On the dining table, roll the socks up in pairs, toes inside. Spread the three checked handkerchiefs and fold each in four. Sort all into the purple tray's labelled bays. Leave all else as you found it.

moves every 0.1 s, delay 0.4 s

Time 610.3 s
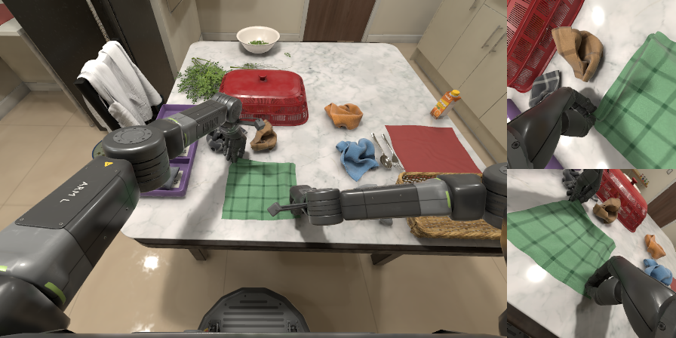C553 R529654326501600491491509599000t514547623i520553626m505549625r487546622l472549609e604575294 L482653376481586453468450420000t514449620i525447625m503445625r487451622l472449609e447574314 E500552

R503499494
hold
hold
hold
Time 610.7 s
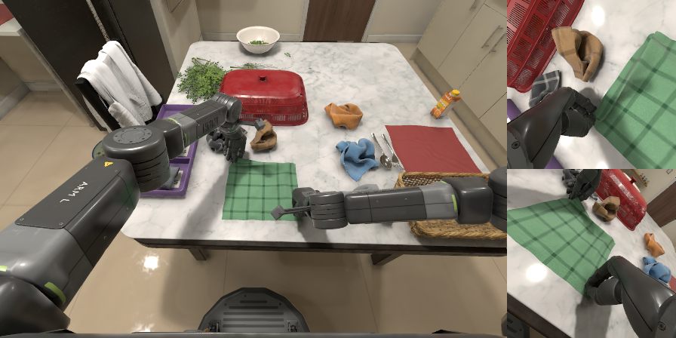C553 R531654324501600491491509599000t514547623i520553626m505549625r487546622l472549609e606575292 L482653376481586453468450420000t514449620i525447625m503445625r487451622l472449609e447574314 E500552

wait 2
R499493500t504525486r500501500 L500497500503500499500t504482490
R499487501501500500500t503517492i500486494m499495497r500503500l500502500 L501496501506500498500t503490495i495510495m501506497r500497500l500498500
R499484503t501501499i501498499m499503500r500507500l500507500 L500495502507501497500t501506502i496501499m501499500r500492500l500494500
R499485505500501500500t501494502i501500499m499505500r500507500l500506500 L500496501507501497500t501513504i497497500m501498500l501494500
